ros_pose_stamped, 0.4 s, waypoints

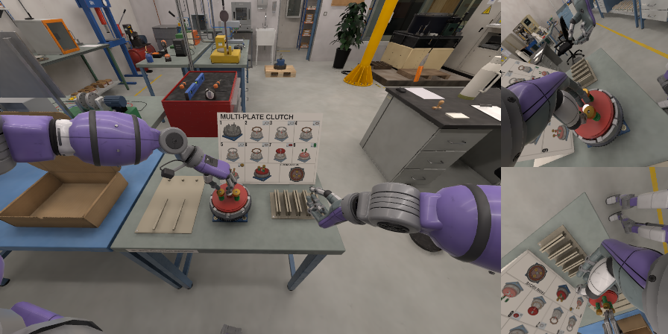R 411 -92 1020, 75 57 -33, -36 -6 -93, 14, tips 14 23 124, 24 50 125, 7 52 125, -10 43 56. L 396 197 988, 1 -1 -100, -29 96 -1, 18, tips 6 -36 120, 24 -69 125, 7 -69 125, -10 -41 64. Base. Head 14 45. Camera 82 19 1438, 69 17 -70, 24 -97 0
right_pose: {position: {x: 0.4107, y: -0.0918, z: 1.0204}, orientation: {x: -0.695, y: 0.423, z: -0.211, w: 0.541}}
right_gripper: {position: 0.0135}
right_thumb: {thumb_x: 0.0135, thumb_y: 0.0227, thumb_z: 0.1238}
right_index: {index_x: 0.0242, index_y: 0.0503, index_z: 0.1253}
right_middle: {middle_x: 0.0069, middle_y: 0.0522, middle_z: 0.1253}
right_ring: {ring_x: -0.0103, ring_y: 0.0429, ring_z: 0.0558}
left_pose: {position: {x: 0.3956, y: 0.1975, z: 0.9881}, orientation: {x: -0.148, y: 0.989, z: -0.006, w: 0.005}}
left_gripper: {position: 0.0175}
left_thumb: {thumb_x: 0.0061, thumb_y: -0.0362, thumb_z: 0.1204}
left_index: {index_x: 0.0241, index_y: -0.0689, index_z: 0.1249}
left_middle: {middle_x: 0.0070, middle_y: -0.0685, middle_z: 0.1248}
left_ring: {ring_x: -0.0101, ring_y: -0.0410, ring_z: 0.0638}
base: {forward: 0.0000, left: 0.0000, turn_left: 0.000}
head: {pan: 0.240, tilt: 0.779}

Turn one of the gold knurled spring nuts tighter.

right_pose: {position: {x: 0.4102, y: -0.0913, z: 1.0206}, orientation: {x: -0.695, y: 0.423, z: -0.211, w: 0.541}}
right_gripper: {position: 0.0136}
right_thumb: {thumb_x: 0.0134, thumb_y: 0.0229, thumb_z: 0.1239}
right_index: {index_x: 0.0242, index_y: 0.0499, index_z: 0.1265}
right_middle: {middle_x: 0.0068, middle_y: 0.0524, middle_z: 0.1252}
right_ring: {ring_x: -0.0102, ring_y: 0.0425, ring_z: 0.0558}
left_pose: {position: {x: 0.3904, y: 0.1999, z: 0.9813}, orientation: {x: -0.149, y: 0.989, z: -0.002, w: -0.001}}
left_gripper: {position: 0.0362}
left_thumb: {thumb_x: 0.0162, thumb_y: -0.0205, thumb_z: 0.1245}
left_index: {index_x: 0.0242, index_y: -0.0702, index_z: 0.1248}
left_middle: {middle_x: 0.0071, middle_y: -0.0697, middle_z: 0.1249}
left_ring: {ring_x: -0.0100, ring_y: -0.0400, ring_z: 0.0663}
base: {forward: 0.0000, left: -0.0001, turn_left: 0.000}
